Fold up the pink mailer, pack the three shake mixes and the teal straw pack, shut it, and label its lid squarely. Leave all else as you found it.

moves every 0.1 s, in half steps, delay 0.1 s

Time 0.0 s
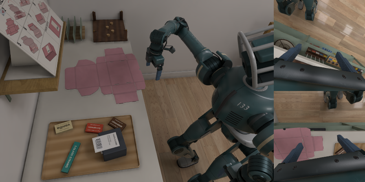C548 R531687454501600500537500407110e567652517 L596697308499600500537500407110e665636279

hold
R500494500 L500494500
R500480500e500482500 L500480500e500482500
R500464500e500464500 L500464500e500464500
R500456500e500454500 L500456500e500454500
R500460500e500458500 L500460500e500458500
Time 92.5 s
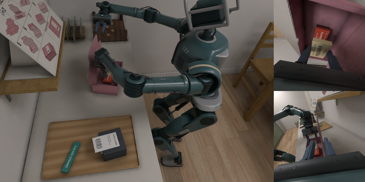C548 R452675525491525404400502510030e532667573 L465713484504588547400500509051e505655398

L501542505
L501580510e496538511
L502582508e495536513
L500554504502500501513e497522510
Re500506500 L503528502500500500500e500514504
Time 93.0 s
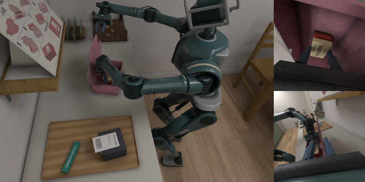C548 R452675525491525404400502510030e532667573 L465726485504588547400500509053e504660400

hold
hold
hold
hold
hold
L498456499
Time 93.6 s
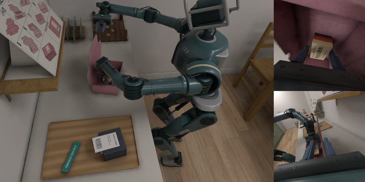C548 R452675525491525404400502510030e532668573 L465728485504588547400500509064e504662400

L499416495
L502410469
L508436438e516464440
L509466411e524476422
L510486398498500499497e532484415
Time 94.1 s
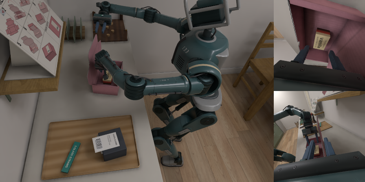C548 R452675525491525404400502510030e532667573 L466711476504588547400500509064e507653389

L511500391496500500500
L508498389490502501497
L504498387485502503500
L500500387480502502497e535484446
L497500383477504503500e532482456
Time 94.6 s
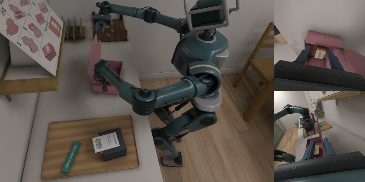C548 R452675525491525404400502510030e532668573 L469710448503592540400499509055e517651370

L494500386476504502497e531482462
L487502386473504503500
L476502385473502503497
L467502389472502505500
L459504391470504504500
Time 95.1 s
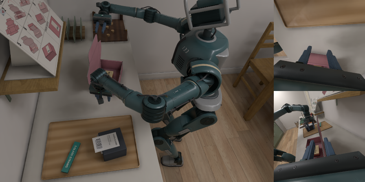C548 R452675525491525404400502510030e532667573 L465711418501598519401499513049e523649362

L452504394470504504500e496490507
L448506397472504505500e490490513
L446504398472504505500
L446504398470504504497
L446504400472504505500
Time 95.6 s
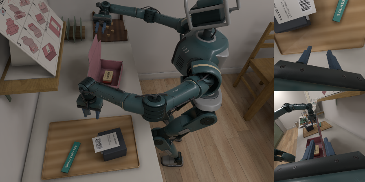C548 R452675525491525404400502510030e532667573 L454712393498600496401499516049e522648364

L446504398472502505500
L447506399472504505500e477508528
L446506398471504506500e474510534
L445506399471504506500e473520540
L450506407474504506500e469530542
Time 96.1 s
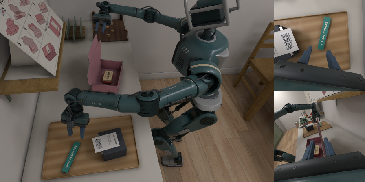C548 R452675525491525404400502510030e532668573 L439713363494595470402500519046e515651373

L466502442482502503500e481520533
L486502480
L496500500
hold
hold
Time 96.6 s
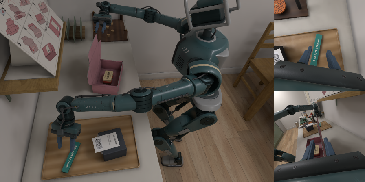C548 R452675525491525404400502510030e532667573 L433714353492591460402500520046e512654378

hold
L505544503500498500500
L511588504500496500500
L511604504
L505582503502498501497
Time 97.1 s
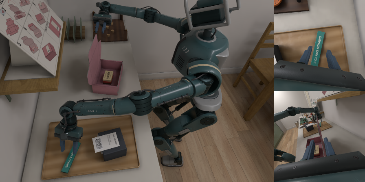C548 R452675525491525404400502510030e532667573 L435725353493591459402500519046e512658377

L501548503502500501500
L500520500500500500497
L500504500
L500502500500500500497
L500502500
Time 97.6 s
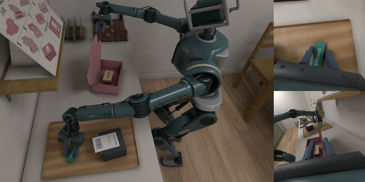C548 R452675525491525404400502510030e532667573 L435734354493591460402500518037e511665379

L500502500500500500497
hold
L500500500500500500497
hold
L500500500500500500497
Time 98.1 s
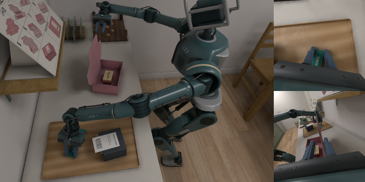C548 R452675525491525404400502510030e532667573 L435734354493591460402500518030e511665379

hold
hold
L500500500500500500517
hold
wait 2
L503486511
